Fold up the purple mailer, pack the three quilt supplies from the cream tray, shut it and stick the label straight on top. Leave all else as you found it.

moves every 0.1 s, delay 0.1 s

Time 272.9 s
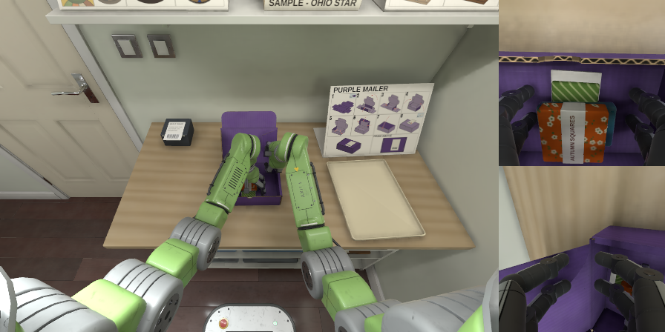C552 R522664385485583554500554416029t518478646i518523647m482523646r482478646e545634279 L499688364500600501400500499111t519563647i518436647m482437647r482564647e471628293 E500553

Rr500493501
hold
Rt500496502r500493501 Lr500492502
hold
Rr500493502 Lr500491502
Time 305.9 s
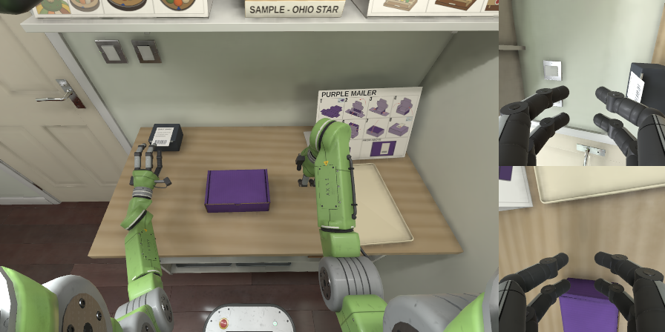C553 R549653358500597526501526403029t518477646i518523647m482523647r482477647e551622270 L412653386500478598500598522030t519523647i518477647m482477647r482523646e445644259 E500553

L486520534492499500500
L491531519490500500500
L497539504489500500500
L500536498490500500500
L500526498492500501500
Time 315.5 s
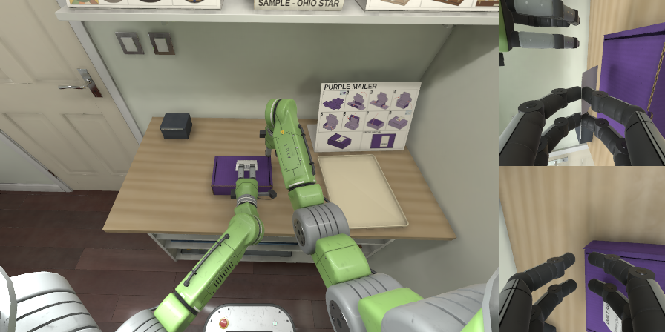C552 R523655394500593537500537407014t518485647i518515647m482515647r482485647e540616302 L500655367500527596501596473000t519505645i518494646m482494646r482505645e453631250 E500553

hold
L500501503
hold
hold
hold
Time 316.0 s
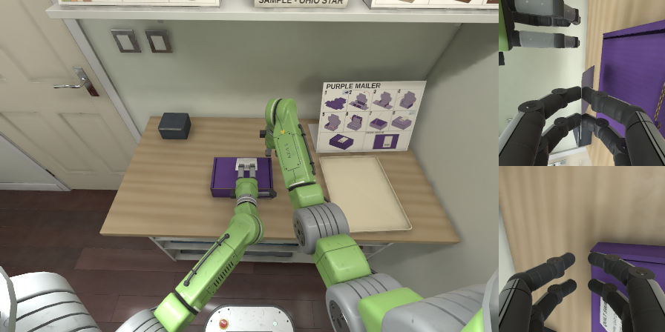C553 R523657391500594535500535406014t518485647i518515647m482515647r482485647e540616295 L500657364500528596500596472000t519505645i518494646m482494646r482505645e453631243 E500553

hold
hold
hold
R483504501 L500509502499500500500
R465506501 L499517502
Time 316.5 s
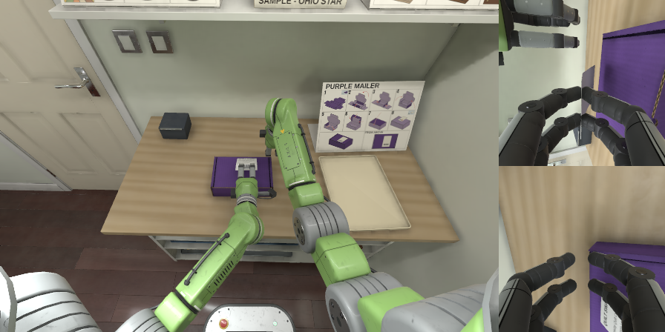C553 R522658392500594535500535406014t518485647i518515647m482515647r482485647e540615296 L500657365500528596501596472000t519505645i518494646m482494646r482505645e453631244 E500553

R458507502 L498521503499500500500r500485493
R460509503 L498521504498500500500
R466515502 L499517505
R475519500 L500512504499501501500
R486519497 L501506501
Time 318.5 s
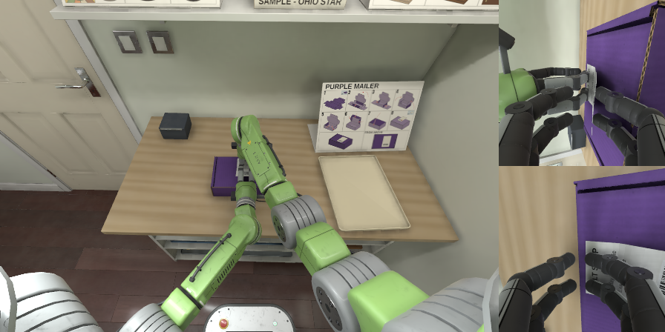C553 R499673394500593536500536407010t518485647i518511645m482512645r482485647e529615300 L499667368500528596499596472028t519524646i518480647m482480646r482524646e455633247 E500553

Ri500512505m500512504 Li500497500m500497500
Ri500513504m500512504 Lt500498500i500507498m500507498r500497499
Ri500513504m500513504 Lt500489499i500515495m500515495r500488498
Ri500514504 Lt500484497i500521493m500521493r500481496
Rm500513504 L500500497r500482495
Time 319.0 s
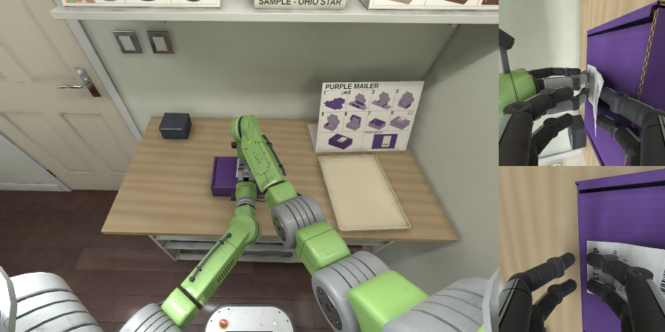C553 R499672394500593537500537407012t518485647i518513646m482513646r482485647e529615300 L499667368500528596499596472022t519525645i518486644m482486644r482523645e455633247 E500553

Ri500514504m500513504 L500500485t500492498i500508498m500508498r500488497
Rm500513504 L500501472499500500500t500494499i500503500m500503500r500492498
Ri500513504 L501505466496500500500t500493498i500504499m500504499r500490496
Ri500512504 L500512470493500500500i500504499m500504499
L500519477491500500500t500497500i500504500m500504500r500493498
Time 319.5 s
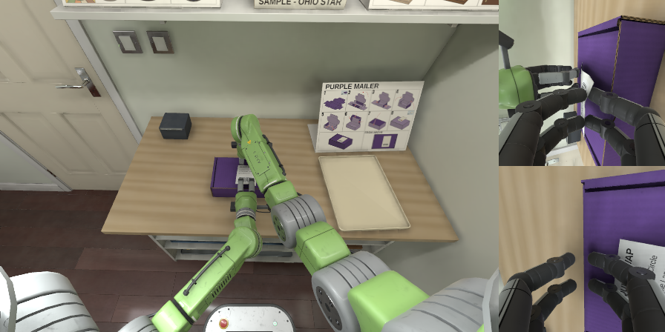C553 R499672395499593537500537407014t518485647i518515646m482515647r482485647e529615301 L499669358500532595500595468000t519513643i518498640m482497641r482510643e451633242 E500553

L501524482490500500500t500500501i500499502m500501501r500498500
L501526490492500500500t500502502i500496503m500498502r500501501
L500528497495500500500t500503501i500495502m500497502r500502501
Ri500513504m500513503 L500526501t500503501i500495503m500495503r500501501
L499523503i500496503m500497502r500499499
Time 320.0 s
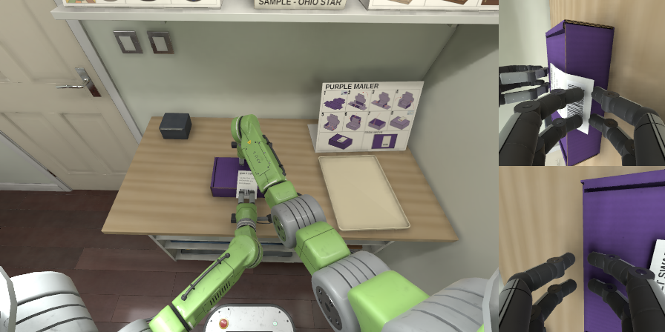C552 R499672395499593537500537407013t518485647i518514646m482515647r482485647e529615301 L500681352500542591500591458008t518519647i518494642m482493643r482517646e449632241 E500553

L499516509i500492503m500493502r500499500
Ri500514505 L501503514t500501501i500491502m500490502r500503501
L500500509
Ri500512504m500511503 Li500493502
Ri500513504 Li500493502m500494502
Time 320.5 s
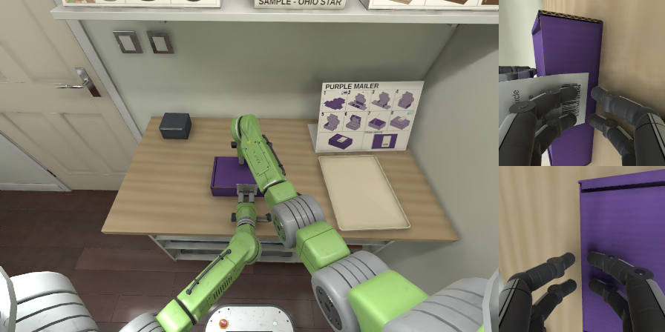C553 R499672395500593537500537407013t518485647i518514647m482516646r482485647e528615301 L499686355500544590500590456015t519518647i518487645m482486645r482516646e452634244 E500553

R500500500500500500500 L500500500i500492502m500493502r500502501
Ri500514504m500511504 Li500491502m500493502
Rm500508503 Li500492502m500493502r500503501
Ri500509502m500504502 Li500494502
Ri500507501m500503501 Lr500504501
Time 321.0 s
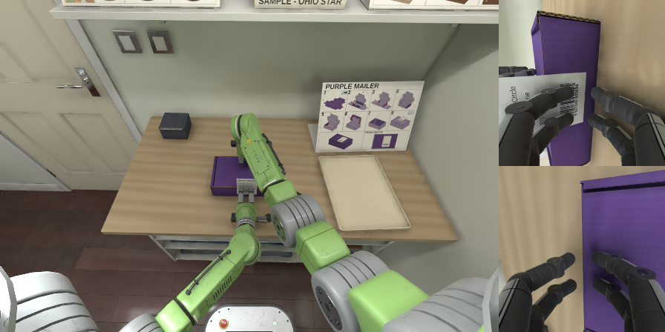C553 R498671395500593537500537407018t518485647i518520649m482521648r482485647e528615300 L499686354500544590500590456019t519518647i518482646m482482646r482516646e451634243 E500553

R501505498i500506501m500502501
R502510495499500500500i500505500m500501500 L501499501
R503516491498500499500i500504500m500501500 L501498501r500505501
R504517490497500499500i500505501m500502501
Rm500505502 Lr500504500
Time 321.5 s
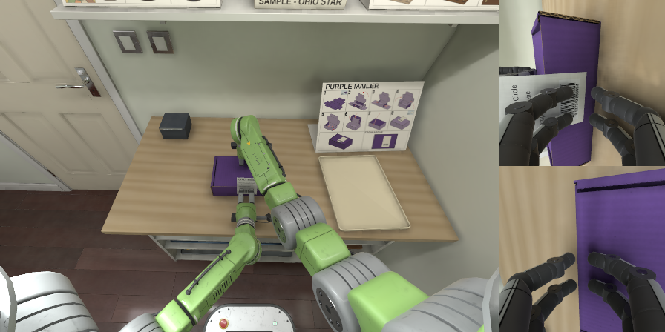C553 R499673394500593537500537407012t518485647i518513645m482513645r482485647e529616300 L499686355500544590499590456020t519518647i518482647m482481647r482518647e452634243 E500553

Ri500511504
Ri500513505m500510504
Rt500499500i500515505m500512504r500499500 Lm500497501
R504499493497500500500t500493500i500522505m500520504r500493500 Lm500498501
R505483486494500500500t500492500i500526504m500524504r500492500
R504471480492500500500i500524503m500521503
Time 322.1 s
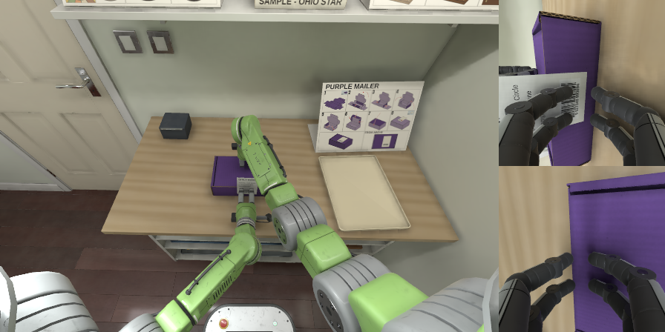C553 R499672391500594533500533406024t518481647i518521647m482521647r482482647e529616299 L499686354500544590499590456022t519518647i518480647m482480647r482518646e452634243 E500553

R503465475492500500500i500505500m500503500 Li500499500m500501499
R502468469491500499500i500492498m500493498 Li500502499m500502499
R500473466489500499500i500488498m500490498 Li500503499m500502499r500502501
R500480463488500500500
R500487461487500500500i500495499 Li500502500
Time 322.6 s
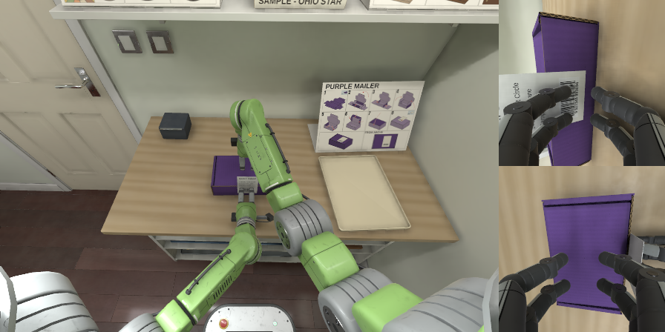C553 R500656375500598518500518402033t518477647i518526647m482525647r482477647e530612295 L499686354500544590500590456022t519518647i518480647m482481647r482519647e451634243 E500553

R500497463487500500500
R500508466488500499500 Li500501500
R500514476491500499500
R500515489
R500514497
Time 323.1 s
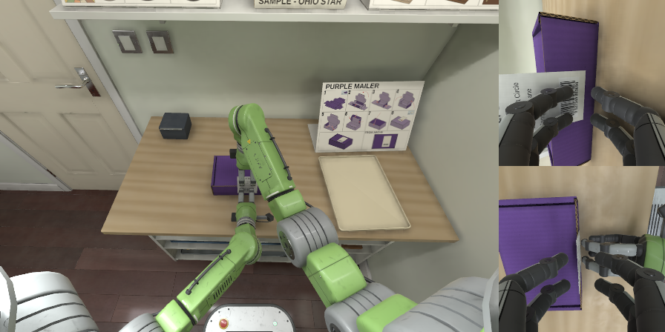C553 R500658359500600500500500400030t518477647i518523646m482523647r482477647e531612290 L499686354500544590500590456020t519518647i518482647m482481647r482519647e451634243 E500553

R500513499 Lr500501501
R501509500
Lr500501500
hold
hold
R500498500t500501500m500498500r500502500 L493498498501499500500r500501500
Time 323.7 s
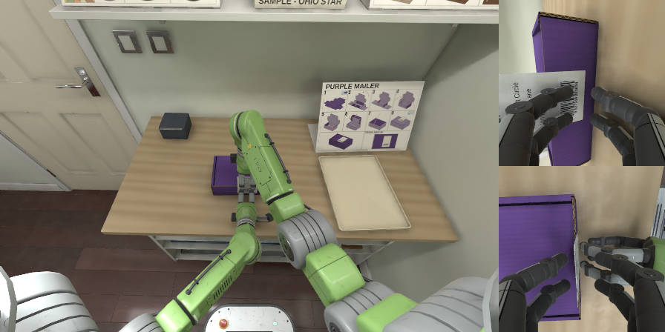C553 R500663359500600499500499400030t518477647i518523646m482523647r482477647e531614290 L499686354500544590500590456020t519518647i518482647m482481647r482518647e451634243 E500553

R500498502500499501500t500505500i500495500m500494500r500505500 L485497497
R500497503t500505500r500505500 L482496497501499499500r500499500
R501497502501499500500t500505500m500494500r500505500 L481496498
Rt500505500i500495500m500494500r500505500 L481498499500499500500
Rt500505500i500495500m500494500r500505500 L482499500
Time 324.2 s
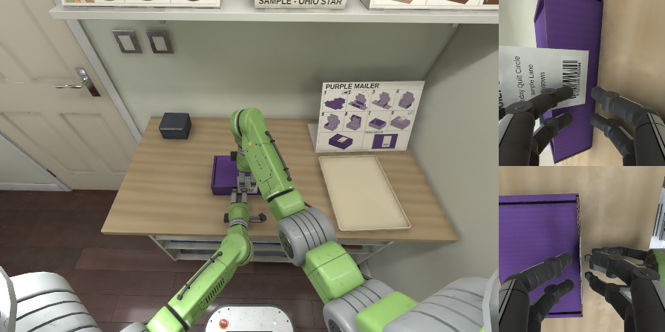C553 R500662360500600500501500400021t518482647i518519646m482518647r482482647e531613291 L492684354499543590501590457020t519518647i518482647m482481647r482518647e449633238 E500553

Rt500505500i500495500m500494500r500506500 L483499502
Rt500505500i500495500m500494500r500506500 L483499503
Rt500505500i500495500m500494500r500506500 L486499502
Rt500505500i500495500m500494500r500506500 L490499501
Rt500505500i500495500m500495500r500506500 L495499500
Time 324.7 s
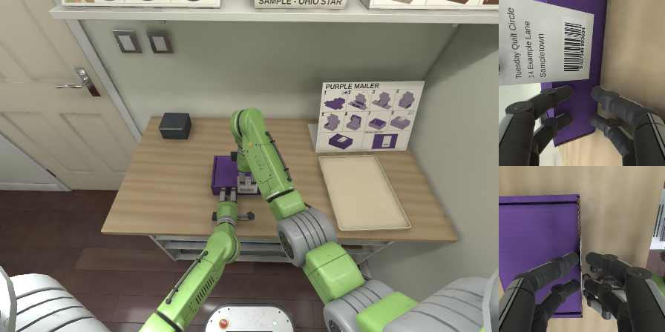C553 R500662360500600500502500400005t518490647i518512647m482509647r482490647e531613291 L483684355499544590501590456020t519518647i518482647m482481647r482518647e448632235 E500553

Rt500504500i500495500
Ri500495500m500498499
Rt500504498i500495497m500492496r500507496
Rt500506496i500492495m500488494r500511494
Rr500510495
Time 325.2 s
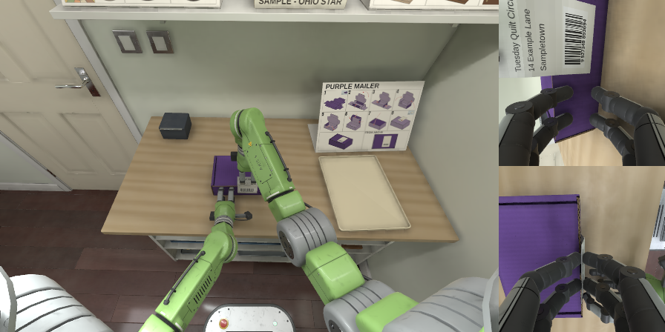C553 R500662360500600500502500400000t518494647i518508647m482507648r482493648e531613291 L481684355498544590501590456020t519518647i518482647m482481647r482518647e448631235 E500553

R500500499 L500500499
Rt500505498i500493497 L500500499
Rm500490496 L500500499
hold
hold
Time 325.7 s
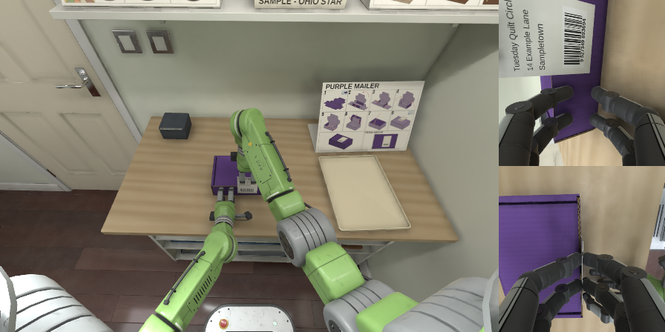C553 R500662360500600500502500400000t518494646i518507646m482506647r482494647e531614291 L481684355498544590501590456020t519518647i518482647m482481647r482518647e448632234 E500553

R500500495504500500500
R500501490507500500500
R500502487509500500500
R500502487510500500500
R500501488509500500500
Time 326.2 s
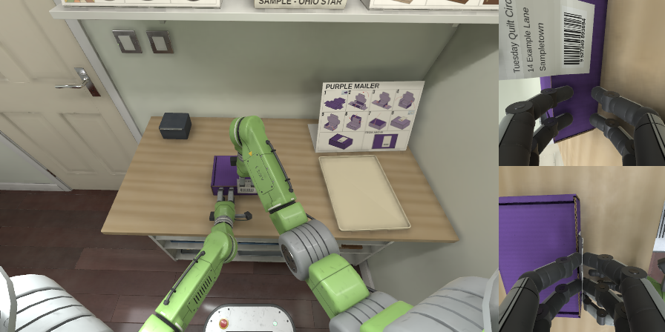C553 R500663357500600509502509400000t518495646i518507646m482506647r482494647e533618284 L481684355498544590501590456020t519518647i518482647m482481647r482518647e448632234 E500553

R501501488509500500500
R501502487509500500500
R501501487509500501500
R500500489507500501500
R500500492505500500500
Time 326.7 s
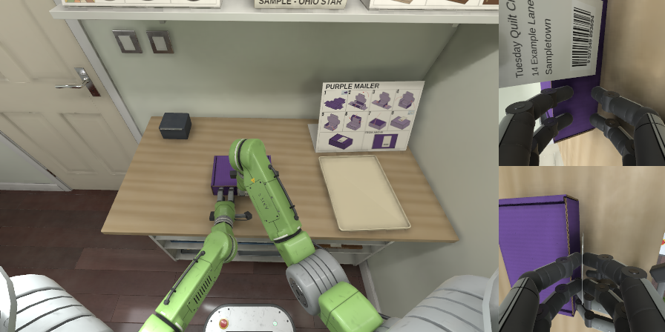C553 R500664352499596526502526404000t518495646i518507646m482506647r482494647e537626271 L481685355498544590501590456020t519518647i518482647m482481647r482518647e448632235 E500553

R501500496
hold
R500500499
hold
R500498499 L500498498t500497500i500503500m500503500r500497500
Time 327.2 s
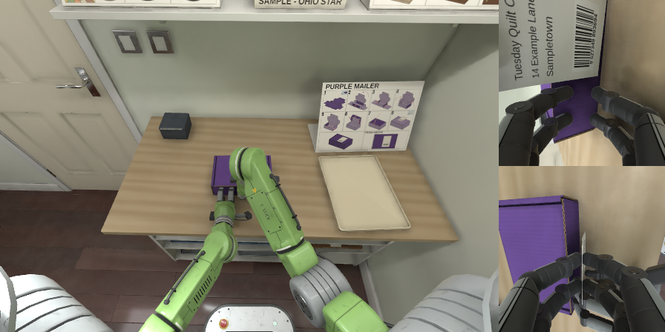C553 R500664350499595531502531405000t518495646i518507646m482506647r482494647e538628267 L481685355498544590501590456020t519518647i518482647m482481647r482518647e448632235 E500553

R499487503495500499500 L500493494499500500500t500495500i500505500m500505500r500495500
R499475506490500499500 L500487490497500500500t500495500i500506500m500505500r500495500
R498470509488500499500 L500484490495500500500t500495500i500506500m500505500r500494500
R498472511487500498500 L501483494494500500500t500499499i500502499m500502499r500498499
R498474513487500498500 L503483497493500500500t500495498i500507497m500507497r500493497
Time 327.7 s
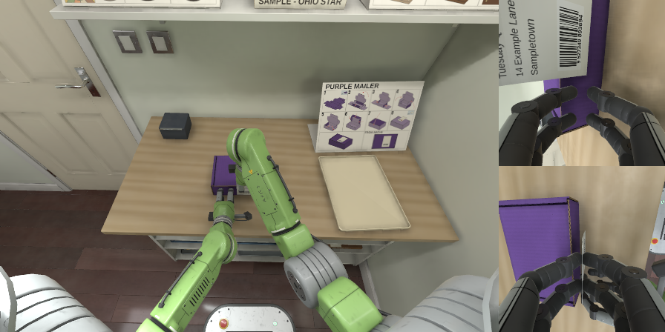C553 R500656352500598519502519402000t518495646i518507646m482506647r482494647e534620277 L481680352498547588501588453008t519512647i518488647m482487647r482513647e446628233 E500553

R498478515487501498500 L505484499492500500500t500499500i500501500m500502500r500499500
R498486519488500498500 L509485501492500500500t500499500i500503500m500502500r500497500
R499494524488500499500 L513486503492500500500t500497499i500506498m500505498r500494498
R499503527489500500500 L517488504492500500500t500495498i500507497m500506497r500493497
R499509528492500500500 L520490504492500500500t500501501i500497501m500498501r500503501
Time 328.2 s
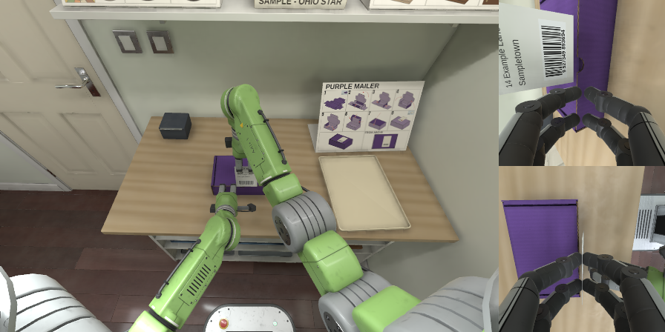C553 R499647362504600494502494400000t518495646i518507646m482506647r482494647e528601297 L485672352498559580501580441000t519509646i518493645m482491645r482507645e448622236 E500553

R500510523496500500500 L522491506492500500500
R501508517500500501500i500494498m500490496 L522492506493500500500m500498502
R501508514503500501500 L519492504495500499500m500499501
R501508512 L514494502497500499500
R500505507503500500500 L507497501
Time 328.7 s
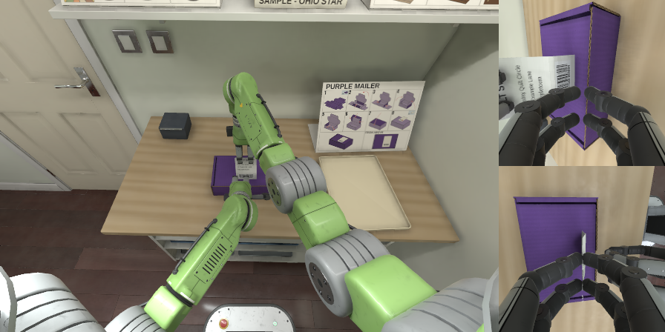C553 R498651373504599486502486401000t518495646i518508646m482506647r482494647e525594310 L495668354498569572502572431003t519510647i518490646m482490646r482510646e454619245 E500553

R500502502
hold
hold
R501499501
R501498503
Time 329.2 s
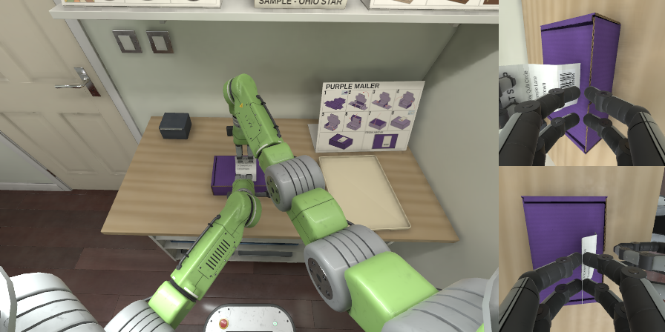C553 R498653376505599488502488401000t518495646i518507646m482506647r482494647e525595311 L497668355499570571502571430003t519510647i518490646m482490646r482510646e455619247 E500553

R500497503
R500497503
hold
hold
hold
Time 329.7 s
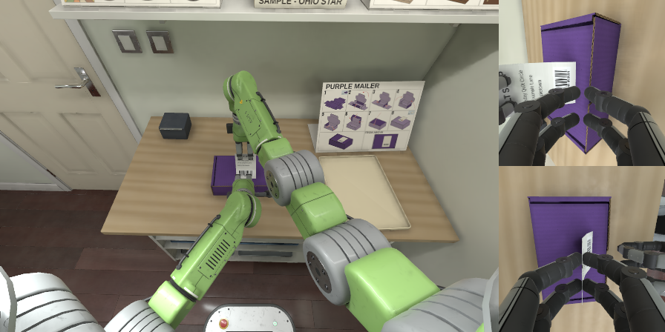C553 R498652378505599488502488401000t518495646i518507646m482506647r482494647e524593313 L497668355499570571502571430003t519510647i518490646m482490646r482510646e455619246 E500553

hold
hold
R501503501 L502499501499500500500
R501507503501500501500 L503498502
R500508503502500501500 L503498503498500501500
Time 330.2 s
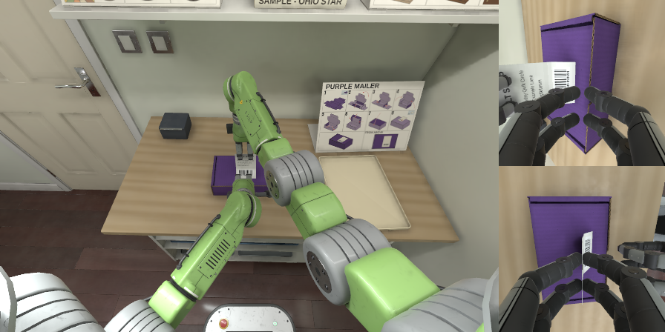C553 R498653378505599488502488401000t518495646i518507646m482506647r482494647e524593313 L497668356499571571502571429003t519510647i518490646m482490646r482510646e455619247 E500553

R500507503503500500500 L503499502
R501507503 L503498503499500500500
R501507503502500500500 L503498502499500500500
R500506502 L503498502498500500500
R500504501
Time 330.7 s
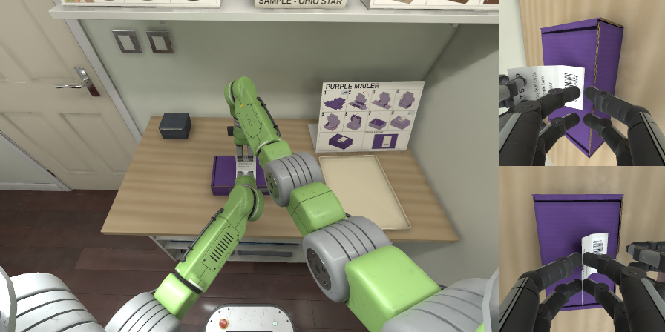C553 R498657381504600492502492400000t518495646i518507646m482506647r482494647e524595314 L499667357498572569501569428003t519510647i518490646m482490646r482510646e457618250 E500553

R501502500501500500500 L501499500
R501500499
hold
hold
hold
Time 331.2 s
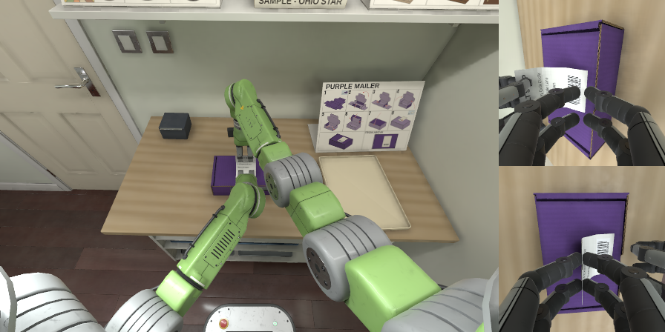C553 R498659381504600493502493400000t518495646i518507646m482506647r482494647e524596314 L499667358498573568501568427003t519510647i518490646m482490646r482510646e458618251 E500553

hold
hold
R501498498
hold
hold
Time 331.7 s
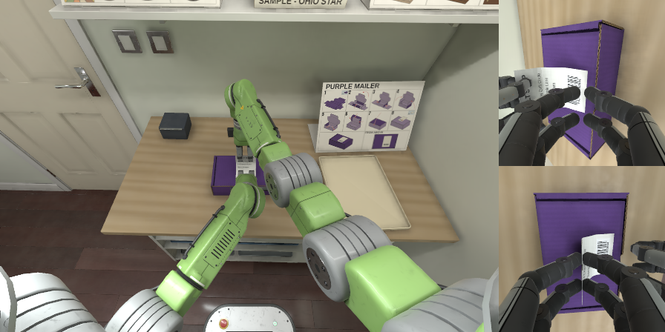C553 R498658381504600493502493400000t518495646i518507646m482506647r482494647e524596313 L499667358498573568501568427003t519510647i518490646m482490646r482510646e458618251 E500553

hold
R500503500 L501500505
R500507502499500500500 L501501511
R501509503498499500500 L502502513499500500500
R501509503 L502503513
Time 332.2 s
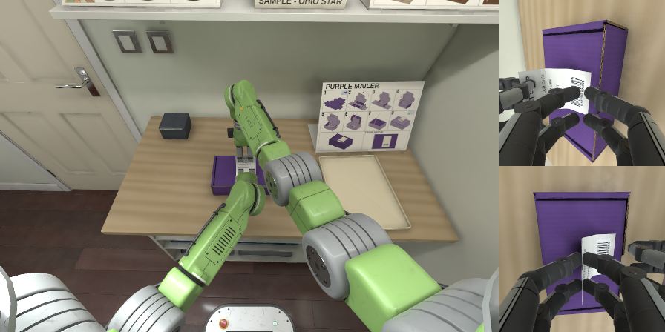C553 R498660382504600492502492400000t518495646i518507646m482506647r482494647e524595315 L499667361498573568501568427003t519510647i518490646m482490646r482510646e459618253 E500553

R500507501 L501503512
R500504499500500501500 L501504510499501500500
L501506509
R501499498500500500500 L502505509
L502505507
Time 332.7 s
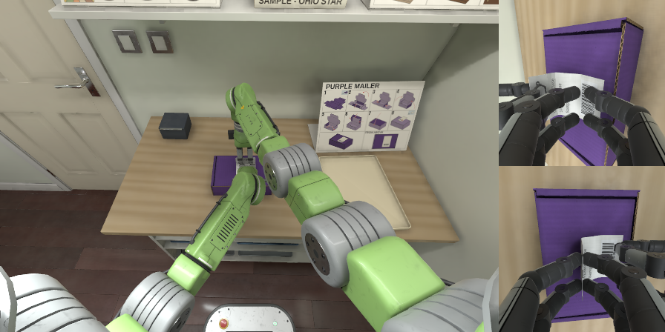C553 R498664383504599491503490401000t518495646i518507646m482506647r482494647e523592317 L500670367499575566501566425004t519510647i518490646m482490646r482510646e462618259 E500553

L501504505
hold
hold
hold
hold
